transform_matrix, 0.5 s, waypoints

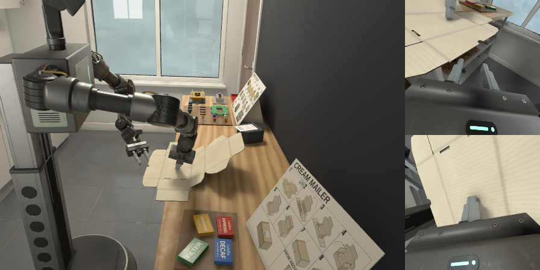R 503 7 18, -18 40 -90, 95 -15 -26, 0. L 339 127 -17, 40 -86 -31, -91 -42 0, 41. Base. Camera 448 -1234 746, 12 90 -41, 99 -11 4
right matrix: 0.242 0.954 -0.178 0.503 0.903 -0.154 0.402 0.007 0.356 -0.258 -0.898 0.018; gripper: 0.000
left matrix: 0.125 -0.906 0.403 0.339 -0.279 -0.422 -0.862 0.127 0.952 -0.004 -0.306 -0.017; gripper: 0.041
base: 0.000 0.000 0.000

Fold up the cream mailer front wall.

right matrix: 0.243 0.953 -0.180 0.502 0.904 -0.155 0.398 0.006 0.351 -0.259 -0.900 0.010
left matrix: 0.178 -0.908 0.378 0.371 -0.387 -0.418 -0.822 0.122 0.905 0.000 -0.426 0.044
